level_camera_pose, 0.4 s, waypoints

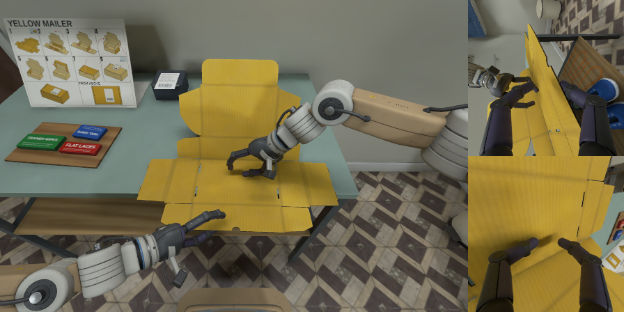R 17 490 354, -56 82 7, -82 -57 10, 31, tips 0 -20 144, 0 28 147. L -42 491 199, 79 37 49, -31 93 -19, 41, tips 0 30 147, 0 -28 147. Base. Head 0 50. Camera 517, 0 77 64, 100 0 0
R504623339444582507418443510031t500500500i500500500 L490623300579537549469593481041t500500500i500500500 B500500500 E500500

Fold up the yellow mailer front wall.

R504624338443582507419443510048t500483505i500499500 L490614302580543542462590480030t500498499
